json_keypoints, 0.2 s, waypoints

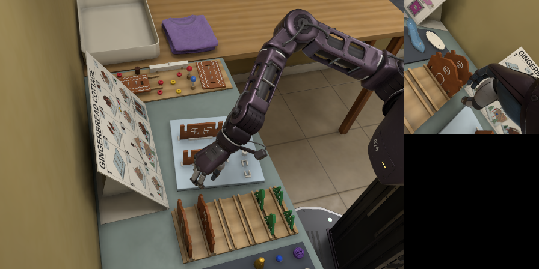R 565 47 987, 6 4 -100, 83 55 8, 26, tips 13 20 104, 20 59 105, 6 59 105, -8 34 55, -18 33 50. Base. Camera 617 494 1750, -4 -62 -79, -100 0 5
{"arm": {"points": [557.7, 42.3, 1107.1, 546.3, 34.5, 985.7, 584.5, 59.9, 989.2], "thumb": [12.5, 19.9, 104.2], "index": [19.9, 58.6, 104.8], "middle": [5.6, 58.5, 104.6], "ring": [-8.1, 34.2, 55.3], "little": [-18.3, 33.0, 49.5]}, "base": [0.0, 0.0, 0.000]}

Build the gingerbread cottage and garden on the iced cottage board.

{"arm": {"points": [557.8, 75.4, 1112.6, 545.1, 69.8, 991.2, 587.2, 88.2, 994.7], "thumb": [12.5, 20.0, 104.2], "index": [19.9, 59.2, 104.8], "middle": [5.6, 58.6, 104.6], "ring": [-8.1, 34.2, 55.4], "little": [-18.1, 33.1, 49.3]}, "base": [0.1, 0.0, 0.000]}
